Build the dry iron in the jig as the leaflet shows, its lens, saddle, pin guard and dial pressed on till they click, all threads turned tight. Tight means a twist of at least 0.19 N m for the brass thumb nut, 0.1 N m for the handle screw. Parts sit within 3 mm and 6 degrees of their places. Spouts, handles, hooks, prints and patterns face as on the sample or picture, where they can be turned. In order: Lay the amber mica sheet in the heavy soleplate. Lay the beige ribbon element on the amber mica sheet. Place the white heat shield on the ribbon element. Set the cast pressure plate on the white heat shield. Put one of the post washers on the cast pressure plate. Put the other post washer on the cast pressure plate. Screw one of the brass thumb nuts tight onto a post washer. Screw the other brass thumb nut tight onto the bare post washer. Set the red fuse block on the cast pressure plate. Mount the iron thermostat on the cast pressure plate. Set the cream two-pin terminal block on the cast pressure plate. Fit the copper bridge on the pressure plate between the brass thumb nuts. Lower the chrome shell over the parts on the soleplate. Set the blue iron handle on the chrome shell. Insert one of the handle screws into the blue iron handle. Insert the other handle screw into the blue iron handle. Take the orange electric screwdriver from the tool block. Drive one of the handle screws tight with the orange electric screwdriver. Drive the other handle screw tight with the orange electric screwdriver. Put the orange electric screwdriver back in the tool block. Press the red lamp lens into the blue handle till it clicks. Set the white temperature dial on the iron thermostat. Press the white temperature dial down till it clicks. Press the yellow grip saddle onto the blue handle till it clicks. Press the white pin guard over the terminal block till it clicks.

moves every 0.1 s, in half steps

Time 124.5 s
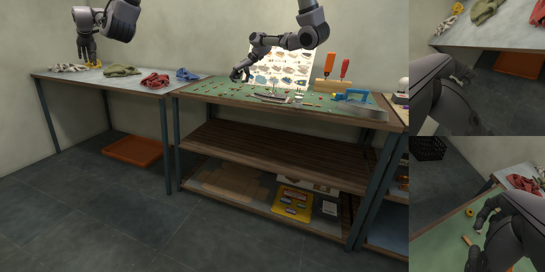C526 R549571566497600499401497512013t516527608i523566609m505543574r489540566l473537559e608508495 L365541542500600500547500412096t515512623i526395624m505394625r484394622l460398603e429501461

hold
hold
R485510510500506500500t500499500i500501500
R469520520501516498500
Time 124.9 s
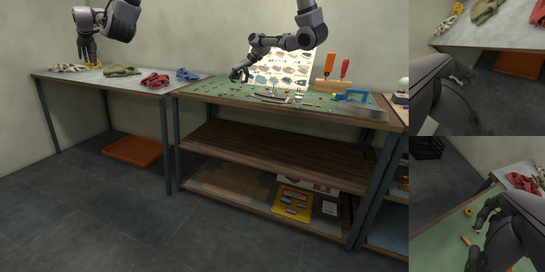C526 R547573568497600499401497515013t516526608i523566609m505543574r489540566l473537559e606509495 L365541542500600500547500412096t515512623i526395624m505394625r484394622l460398603e429501461

R453530532501526498500
R449534537501532496500
R453532534501530496500
R459524527501524496500
